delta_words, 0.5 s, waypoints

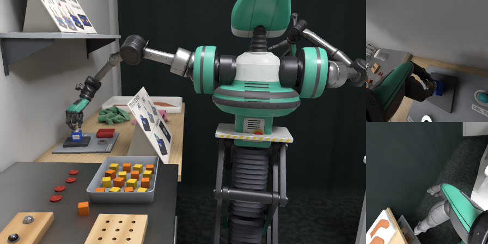R 506 74 1630, -61 48 63, 79 41 46, 96, tips 15 -12 123, 21 106 124, 4 106 125, -13 107 122, -28 104 102. L -508 410 1355, 1 100 0, 62 -1 79, 16, tips 15 -29 125, 24 -59 126, 7 -60 125, -10 -40 66, -21 -39 60. Base. Camera 507, 0 27 96, 100 -1 0

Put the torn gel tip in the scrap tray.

R right 0 tipaway 0t500500500 L right 1 up 5 tipaway 0 close 16t500491497i499508497m499505498r500500497l501499498 B500500500
